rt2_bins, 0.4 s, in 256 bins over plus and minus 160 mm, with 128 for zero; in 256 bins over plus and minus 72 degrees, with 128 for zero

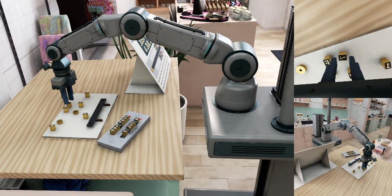R 748 -78 50, 0 1 -100, -26 -97 -1, 26. Base. Camera 253 916 629, 13 -86 -49, -99 -11 -6

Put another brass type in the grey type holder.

0 128 128 116 128 128 128 195 128 128 128
